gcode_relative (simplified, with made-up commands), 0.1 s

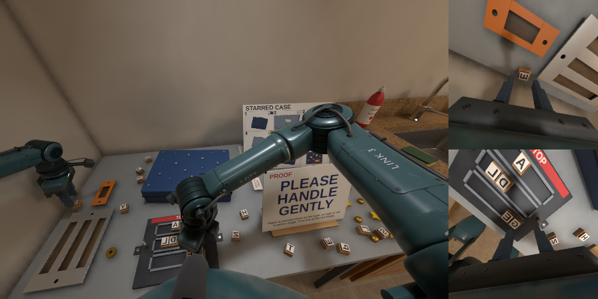R 304 16 78, 0 0 -100, 86 -51 0, 42. L 535 482 56, -5 18 -98, -96 -27 0, 38. Base. Camera 114 -14 549, 77 -12 -62, -16 -99 0

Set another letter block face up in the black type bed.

T1 G91 G1 X3.7 Y-14.7 Z0.8 A0.1 B-0.1 C-11.2 S41.7
